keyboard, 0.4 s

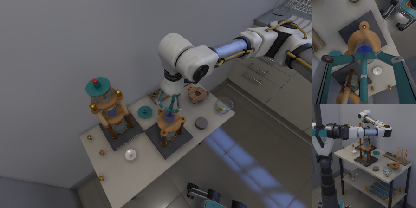R 38 550 339, -1 100 -2, -41 -2 -91, 0, tips 0 -6 199, 5 2 199, -5 2 200. Base. Camera 835, -3 83 56, 100 4 0

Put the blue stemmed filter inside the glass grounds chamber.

> f10 s1
